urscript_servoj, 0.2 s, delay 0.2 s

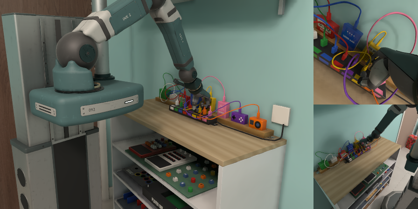R joints -87 51 98 -11 15, 75 633 36, -15 10 -98, 26 96 6, 11, tips 18 28 107, 17 65 107, 6 43 73. Torso joints 712. Base. Camera 743 -430 376, -65 73 -24, 75 67 1
servoj([-1.5102, 0.8957, 1.7169, -0.1953, 0.2599])
rq_move(225)
set_thumb([0.018, 0.028, 0.107])
set_index([0.017, 0.065, 0.107])
set_middle([0.006, 0.043, 0.073])
set_torso([0.712])
set_base([0.000, 0.000, 0.0000])

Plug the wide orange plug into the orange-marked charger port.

servoj([-1.5130, 0.9037, 1.7154, -0.1991, 0.2637])
set_index([0.018, 0.066, 0.108])
set_middle([0.006, 0.044, 0.075])
set_base([0.000, 0.000, -0.0001])
